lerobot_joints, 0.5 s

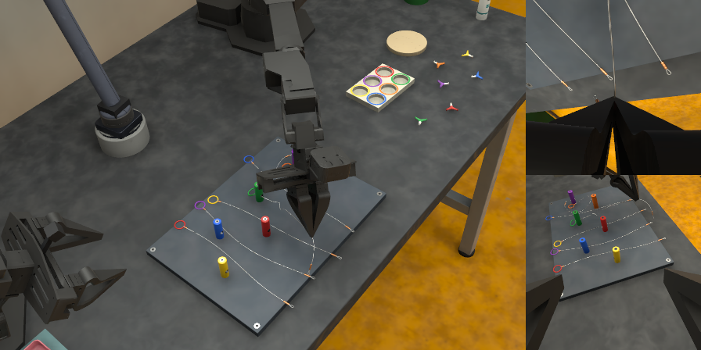R joints -4 -30 138 58 66 89, 306 -329 193, 30 76 -58, 91 -40 -6, 66. L joints 53 52 41 0 53 17, 471 -79 67, 33 -45 -83, 62 77 -17, 0. Camera 759 -598 819, -40 56 -72, 85 52 -7
{"right_j1.pos": -4.1, "right_j2.pos": -30.0, "right_j3.pos": 138.3, "right_j4.pos": 58.4, "right_j5.pos": 65.7, "right_j6.pos": 88.6, "right_grip.pos": 100, "left_j1.pos": 53.1, "left_j2.pos": 52.2, "left_j3.pos": 40.9, "left_j4.pos": 0.3, "left_j5.pos": 53.2, "left_j6.pos": 16.9, "left_grip.pos": 0}

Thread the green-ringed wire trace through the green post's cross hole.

{"right_j1.pos": -4.1, "right_j2.pos": -30.0, "right_j3.pos": 138.3, "right_j4.pos": 58.4, "right_j5.pos": 65.7, "right_j6.pos": 88.6, "right_grip.pos": 100, "left_j1.pos": 52.9, "left_j2.pos": 52.6, "left_j3.pos": 40.2, "left_j4.pos": 0.3, "left_j5.pos": 53.3, "left_j6.pos": 16.9, "left_grip.pos": 0}
